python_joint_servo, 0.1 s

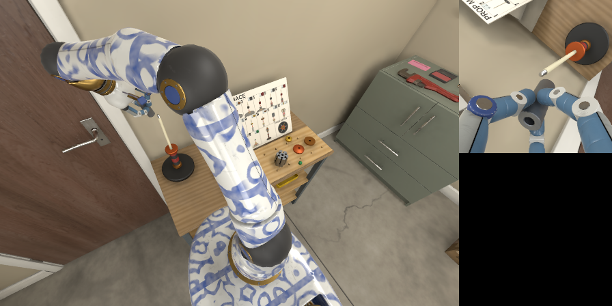R joints -8 28 27 81 -45 79 -49, 579 114 427, 28 -44 -85, 1 89 -46, 17, tips 0 -9 145, 8 6 147, -25 17 149. Torso joints 593. Base. Head -29 54. Camera 4 117 867, 51 -28 -81, -48 -88 0
arm.servo_j([-0.141, 0.493, 0.474, 1.406, -0.791, 1.372, -0.863])
arm.gripper.move(0.017)
arm.move_thumb(0.000, -0.009, 0.145)
arm.move_index(0.008, 0.006, 0.147)
arm.move_middle(-0.025, 0.017, 0.149)
torso.move(0.593)
base.move(0.000, 0.000, 0.000)
head.move(-0.499, 0.948)

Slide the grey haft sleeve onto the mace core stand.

arm.servo_j([-0.087, 0.472, 0.480, 1.416, -0.801, 1.309, -0.978])
arm.gripper.move(0.002)
arm.move_thumb(0.000, -0.001, 0.141)
arm.move_index(0.003, 0.004, 0.144)
arm.move_middle(-0.012, 0.007, 0.144)
head.move(-0.498, 0.946)
